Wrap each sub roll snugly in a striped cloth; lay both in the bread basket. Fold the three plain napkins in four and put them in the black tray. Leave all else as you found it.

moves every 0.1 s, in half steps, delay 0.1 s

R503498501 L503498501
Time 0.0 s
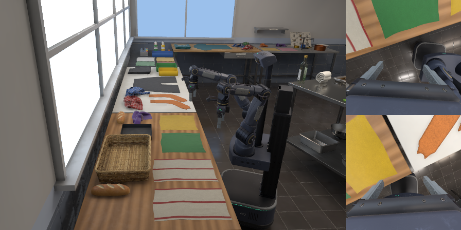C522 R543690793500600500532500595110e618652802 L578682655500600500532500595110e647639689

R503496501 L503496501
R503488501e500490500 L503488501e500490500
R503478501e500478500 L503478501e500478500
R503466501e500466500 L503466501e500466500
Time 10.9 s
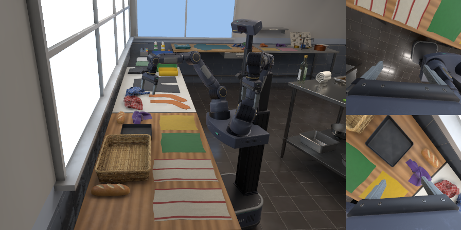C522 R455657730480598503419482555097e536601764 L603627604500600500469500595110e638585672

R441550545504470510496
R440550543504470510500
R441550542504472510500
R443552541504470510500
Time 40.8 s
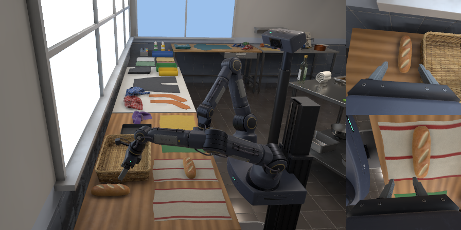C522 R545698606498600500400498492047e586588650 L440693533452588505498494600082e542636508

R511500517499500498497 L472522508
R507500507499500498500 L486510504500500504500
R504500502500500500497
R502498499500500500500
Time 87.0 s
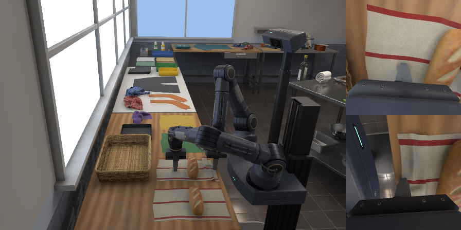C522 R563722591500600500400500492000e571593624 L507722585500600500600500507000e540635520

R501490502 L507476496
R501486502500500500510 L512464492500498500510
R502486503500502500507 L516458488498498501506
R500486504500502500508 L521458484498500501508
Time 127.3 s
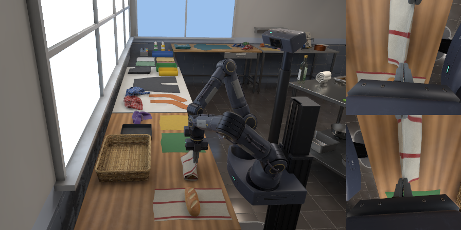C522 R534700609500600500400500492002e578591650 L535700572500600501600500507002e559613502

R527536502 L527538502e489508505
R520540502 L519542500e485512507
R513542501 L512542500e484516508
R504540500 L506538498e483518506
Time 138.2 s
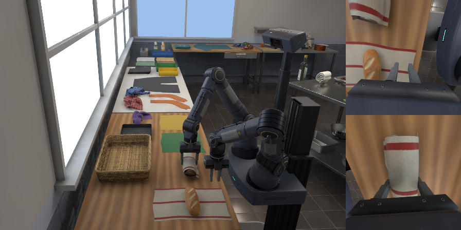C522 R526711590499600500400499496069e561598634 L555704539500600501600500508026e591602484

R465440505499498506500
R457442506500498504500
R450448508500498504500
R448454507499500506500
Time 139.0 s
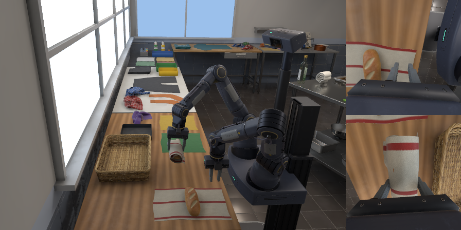C522 R504692592491600499401491494069e562597638 L555704539500600501600500508026e591602484

R439486515499500510500
R437486516499500510500
R437488516499498510500
R433488517499498510500
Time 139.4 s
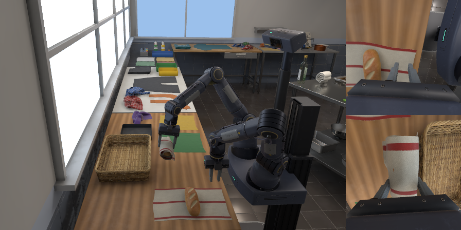C522 R490690595484599499401484494069e558600638 L555704539500600501600500508026e591602484

R433490517499500510500
R431492515499500510500
R433494514499498510500
R434496511499498510500
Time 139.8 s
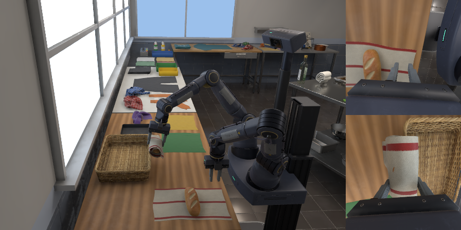C522 R475689599478598498403478493069e552605637 L555704539500600501600500508026e591602484

R435500510499500510500
R435502510500500512500
R437506509499500513500
R436510507499500513500
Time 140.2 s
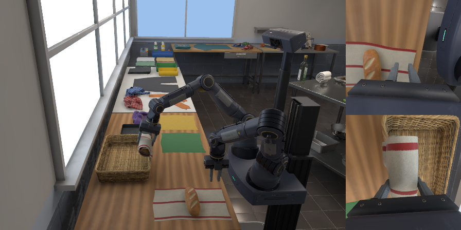C522 R461690600471596498405471493069e546611636 L555704539500600501600500508026e591602484

R433514507499500513500
R438516506500500512500
R444516505499500510500
R453516504499500510500
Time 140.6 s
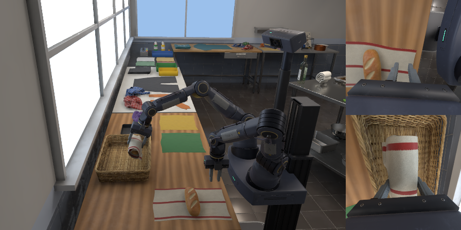C522 R447693601464593497407463493069e539620633 L554704539500600501600500508026e592602484

R463512505498500508500
R474508504500500507500
R489502502
hold
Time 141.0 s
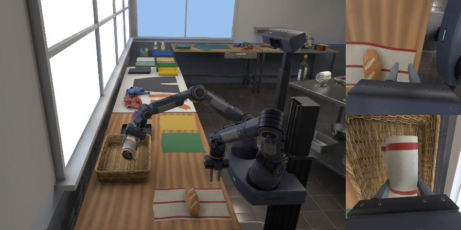C522 R441696602459591497409459493069e537624632 L555704539500600501600500508026e592602484

hold
R501498502
hold
hold
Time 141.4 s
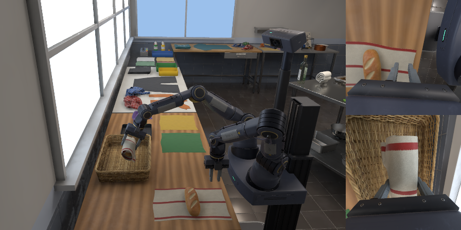C522 R441696602459591497409459493069e537624632 L555704539500600501600500508026e592602484

hold
R499498498
R494500499
R487502499499500503500
R483504499
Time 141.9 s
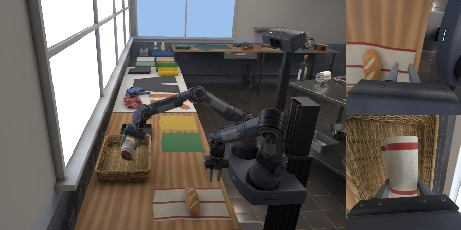C522 R440696602459591497409459493069e536626631 L555704539500600501600500508026e592602484

R480504498500500504500
R478506500500500504500
R478508500499502506500
R478510500
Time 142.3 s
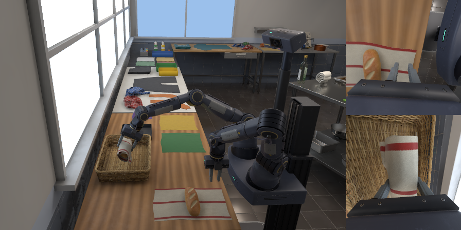C522 R435698601456590497410456494069e533631629 L555704539500600501600500508026e592602484

R477510498500500504500
R480510498500500504500
R483510499499500506500
R483510499499500506500
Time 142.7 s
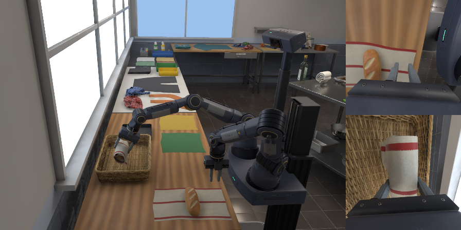C522 R430701601454589497412454494069e531636627 L555704539500600501600500508026e592602484

R483514499500500504500
R483514499500500504500
R483514499
R483516499499500503500
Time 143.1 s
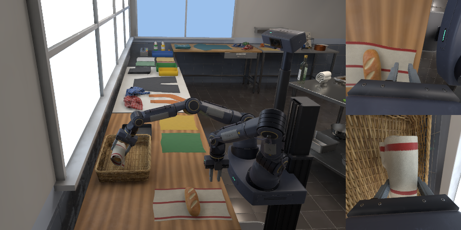C522 R426704600451587497413451494069e529643625 L555704539500600501600500508026e592602484

R486518500499500506500
R488520500
R494520502
R498522501500500500497
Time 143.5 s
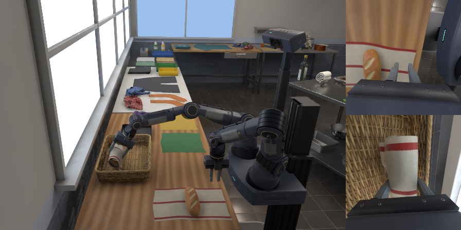C522 R423709600450586496414449494068e527648623 L555704539500600501600500508026e592602484

R506520501
R515518502501500497500
R518512503500500493500
R520510502500500493500
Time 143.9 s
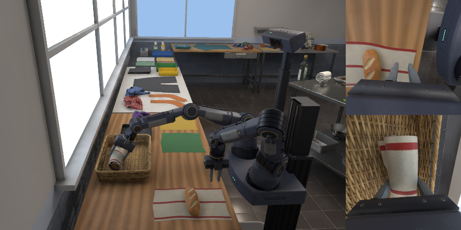C522 R424713600452588497413452494068e527649624 L555704539500600501600500508026e592602484

R517508501500500493500
R514502503
R510502501
hold
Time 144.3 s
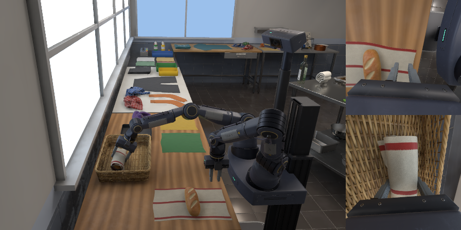C522 R427714600455589497411455494068e527648625 L555704539500600501600500508026e592602484

hold
hold
hold
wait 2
R504500502499500498500
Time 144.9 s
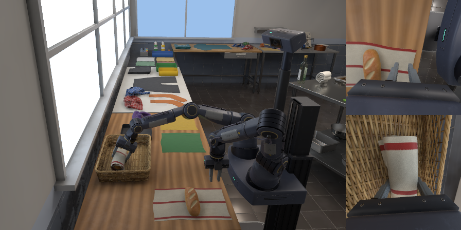C522 R427715600455589497411455494068e527648625 L555704539500600501600500508026e592602484

R506502501
R506504501501500497500
R507506500
R508508502501498497500
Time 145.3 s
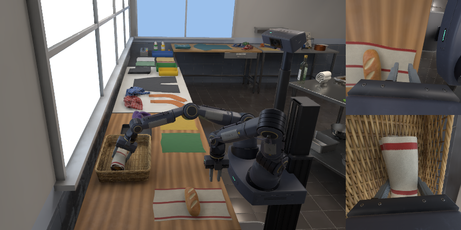C522 R427715600456590497410456494068e527649624 L555704539500600501600500508026e592602484

R501496502500500500500
R500496500500500500500
hold
hold
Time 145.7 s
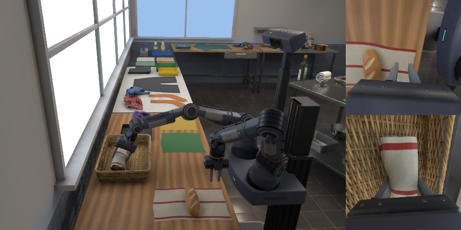C522 R427715600457590497410456493068e527649624 L554704539500600501600500508026e591602484

hold
hold
R503498501500500500506
hold
R503496501
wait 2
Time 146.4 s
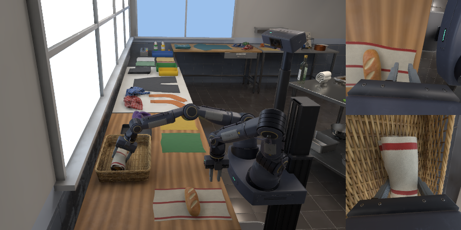C522 R427715600457590497410457493074e527649624 L555704539500600501600500508026e592602484

hold
R504498502500500500508
R504496502
R503496501500500500506
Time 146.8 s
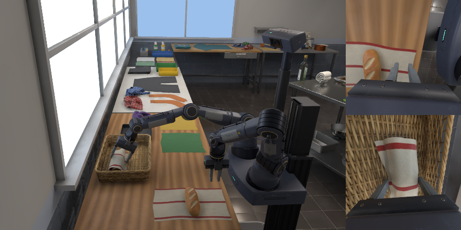C522 R427715600457590497410457493082e527649624 L555704539500600501600500508026e592602484

R503494501
hold
hold
R504494502
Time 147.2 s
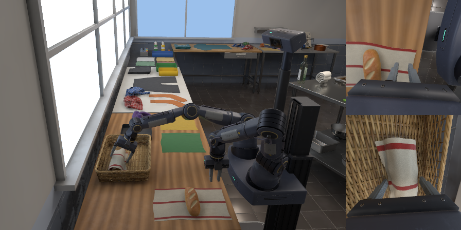C522 R427714600457590497410457493088e527649624 L555704539500600501600500508026e592602484

R506488501
R508482502
R513476501
R515468502
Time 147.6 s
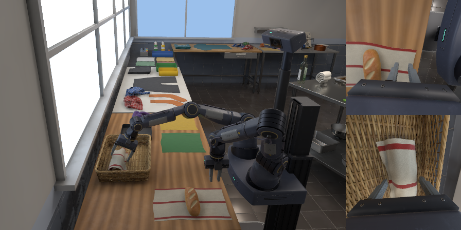C522 R428711601457590497410457493088e528645625 L555704539500600501600500508026e592602484

R518462503
R521462503501500497500
R524460501500500496500
R526464500500500493497
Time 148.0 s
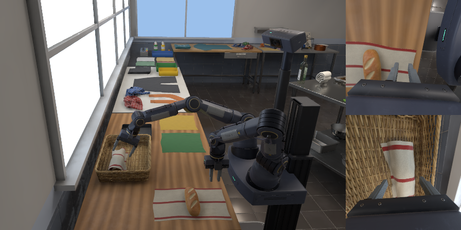C522 R432703601458591497409458493088e531637627 L555704539500600501600500508026e592602484

R529464501501500490500
R532468498501500490500
R534466497501500490500
R536468496501500490494
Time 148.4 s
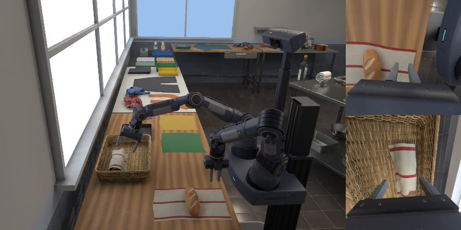C522 R439696600464593497407464493085e533631628 L555704539500600501600500508026e592602484

R537468495500500488500
R536472494500500488500
R533474493501500490500
R530480495500500493500
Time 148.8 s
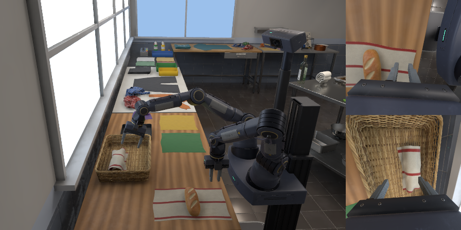C522 R446690599472596498404472493082e535626628 L555704539500600501600500508026e591602484

R522484498501500494500
R516490499
hold
hold
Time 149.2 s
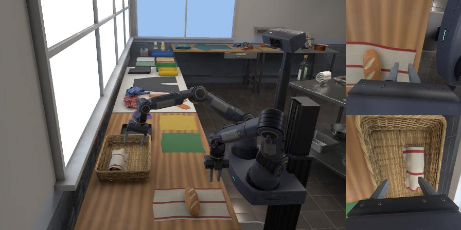C522 R449688599474597498404474493082e537624628 L555704539500600501600500508026e591602484

hold
R514498496499500498497 L503498493
R531498490500500496500 L505498485
R553498483501500494500 L508500476
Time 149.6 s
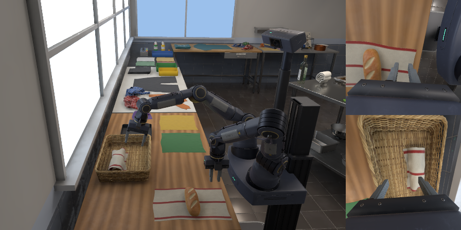C522 R452688597476597498403476493082e538622629 L555704537500600501600500508026e593601484

R566498477500500493500 L510500467
R581498470499500491491 L510498460
R590498466501500490488 L511498458
R592498463501498490500 L511500458
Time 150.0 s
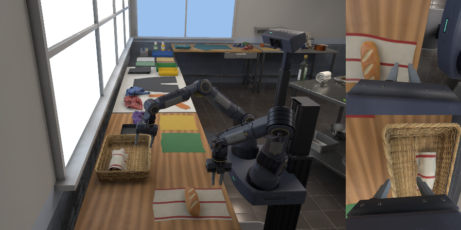C522 R468688591481598499402481493067e545612630 L557704529500600501600500508026e602599484

R591500464501500490496 L510502460
R590500462500500488500 L509500461
R589498460500500488496 L510500463
R590498459501500490500 L508500464498500501500
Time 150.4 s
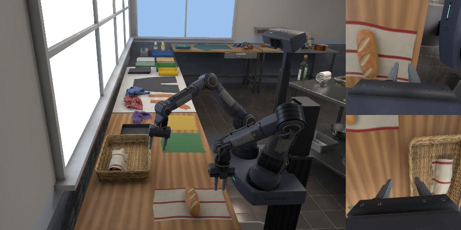C522 R487688583489599499401489492059e552605630 L558705520500600501600500508026e609596487

R586500460500500493495 L510502467
R589502453498500494500 L508502469
R588504449500500496495 L510502470
R589504446500500496500 L508502471
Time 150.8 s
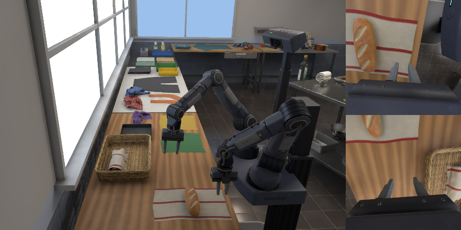C522 R505689573493600499401493492049e558600627 L560705513500600501600500508026e613594489

R589508446500500496495 L508502476
R588510444 L507502477e508500497
R590514440501500497496 L508504479e507502496
R586516441501500497500 L507504481
